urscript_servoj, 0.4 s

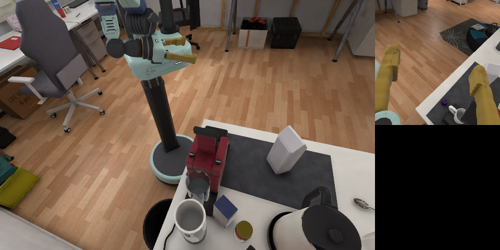R joints 39 22 143 55 83 18, 233 94 425, 10 96 -28, 99 -13 -8, 100. Torso joints 862. Camera 768 -126 726, -61 21 -77, 42 90 -9
servoj([0.6732, 0.3812, 2.4909, 0.9583, 1.4401, 0.3117])
rq_move(0)
set_torso([0.862])

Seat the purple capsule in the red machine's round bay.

servoj([0.6716, 0.3519, 2.4890, 0.9557, 1.4562, 0.3377])
set_torso([0.818])
